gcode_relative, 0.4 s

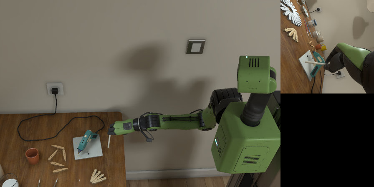R 528 -314 131, 56 -44 -71, 82 40 40, 0, tips 15 39 124, 17 56 125, 6 45 63, -10 43 55. Camera 544 736 1400, -10 -72 -69, -99 8 6

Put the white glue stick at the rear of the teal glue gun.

G91 G1 X12.7 Y-47.9 Z6.4 A13.2 B-3.3 C-5.3 S0.5
